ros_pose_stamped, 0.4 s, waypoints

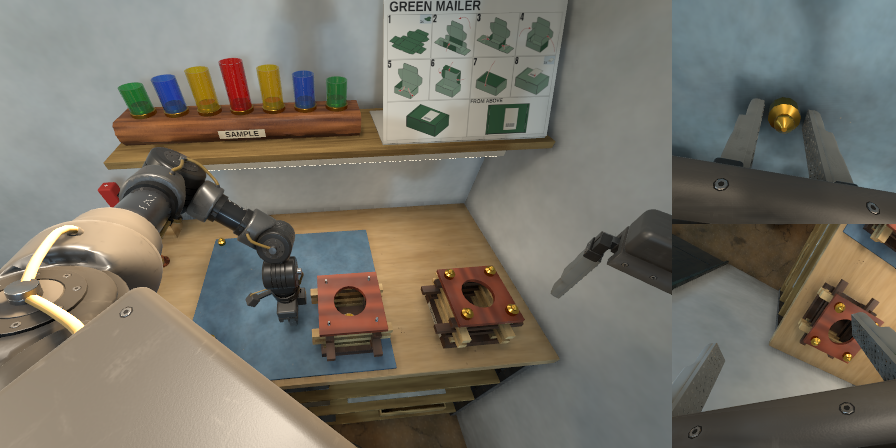R 404 -157 468, 0 0 -100, 19 98 0, 110. L 361 333 25, 2 -2 -100, 80 60 0, 35. Base. Head 32 46. Camera 120 42 761, 59 37 -72, 53 -85 0
right_pose: {position: {x: 0.4043, y: -0.1568, z: 0.4678}, orientation: {x: 0.098, y: 0.995, z: 0.001, w: 0.000}}
right_gripper: {position: 0.1100}
left_pose: {position: {x: 0.3608, y: 0.3333, z: 0.0245}, orientation: {x: 0.448, y: 0.894, z: -0.007, w: 0.012}}
left_gripper: {position: 0.0346}
base: {forward: 0.0000, left: 0.0000, turn_left: 0.000}
head: {pan: 0.555, tilt: 0.800}

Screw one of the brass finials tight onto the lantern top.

right_pose: {position: {x: 0.4038, y: -0.1564, z: 0.4680}, orientation: {x: 0.098, y: 0.995, z: 0.001, w: 0.000}}
left_pose: {position: {x: 0.3595, y: 0.3341, z: 0.0243}, orientation: {x: 0.448, y: 0.894, z: 0.000, w: 0.001}}
left_gripper: {position: 0.0156}
